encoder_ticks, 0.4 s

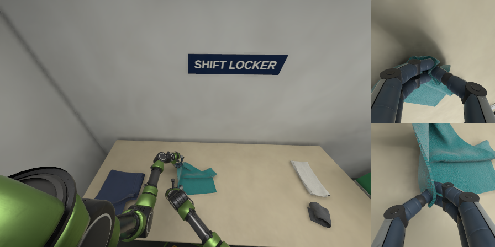R joints -56 3 83 1 -46 115, 425 153 910, 62 -9 -78, 21 -94 27, 0, tips 0 -6 146, 12 4 147, -12 4 147. L joints 10 8 75 59 -50 113, 608 195 911, 24 -30 -93, 79 -50 36, 0, tips 0 6 142, 12 -8 144, -12 -8 144. Torso joints 798. Base. Head 15 42. Camera 114 23 1810, 72 19 -67, 26 -97 0
1410,2079,2994,2062,1519,3361,0,0,-6,146,12,4,147,-12,4,147,2164,2138,2900,2717,1474,3331,0,0,6,142,12,-8,144,-12,-8,144,798,0,0,2048,2218,2526

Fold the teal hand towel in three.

1348,2188,2779,1973,1570,3459,0,0,19,131,12,-15,137,-12,-16,137,2263,2193,2716,2876,1413,3157,0,0,-8,134,12,3,139,-12,4,139,798,0,0,2048,2219,2526
